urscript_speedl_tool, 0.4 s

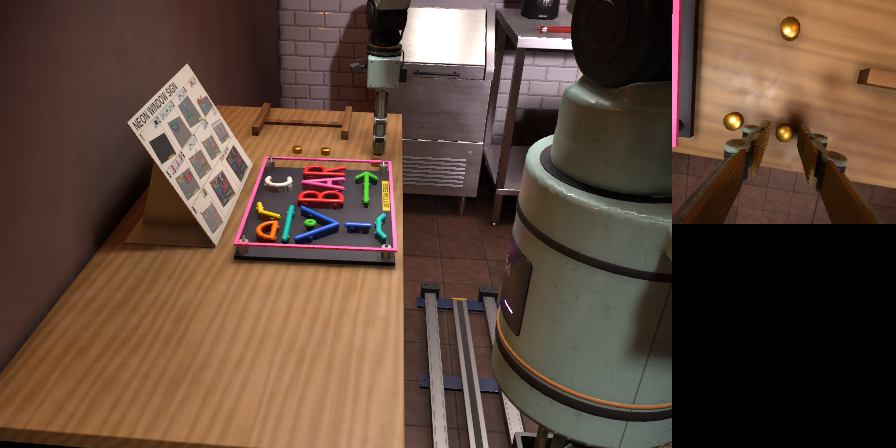R 130 656 1668, 0 100 0, 5 0 100, 42. Base. Camera 694, 1 48 88, 100 -2 0

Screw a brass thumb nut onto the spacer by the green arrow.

speedl(in_tool([0.000, -0.001, 0.022, 0.00, 0.00, 0.00]), a=5)
rq_move(194)
set_base([0.000, 0.000, 0.000])
